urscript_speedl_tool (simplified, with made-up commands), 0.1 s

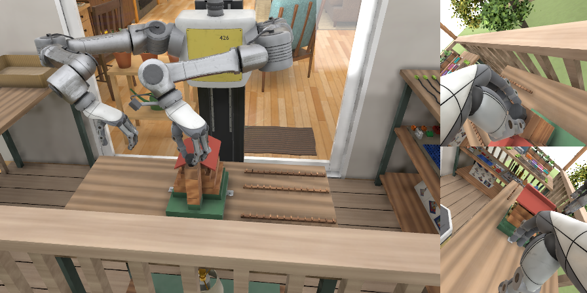R -337 591 883, 0 100 0, 99 0 -11, 74, tips 11 6 134, 25 96 135, 7 96 136, -12 97 131. L -92 539 725, 0 100 0, -83 0 55, 23, tips 15 -30 134, 25 -69 135, 6 -68 135, -11 -43 69. Base. Camera 1574, -1 57 82, 100 3 0

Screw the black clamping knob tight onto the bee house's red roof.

right: speedl(in_tool([0.000, 0.000, 0.000, 0.00, 0.00, 0.00]), a=5)
right: rq_move(74)
right: set_thumb([0.000, 0.000, 0.000])
right: set_index([0.000, 0.000, 0.000])
right: set_middle([0.000, 0.000, 0.000])
right: set_ring([0.000, 0.000, 0.000])
left: speedl(in_tool([0.001, 0.003, -0.004, 0.01, -0.01, 1.69]), a=5)
left: rq_move(237)
left: set_thumb([0.000, 0.000, 0.000])
left: set_index([0.000, 0.000, 0.000])
left: set_middle([0.000, 0.000, 0.000])
left: set_ring([0.000, 0.000, -0.012])
set_base([0.000, 0.000, 0.00])
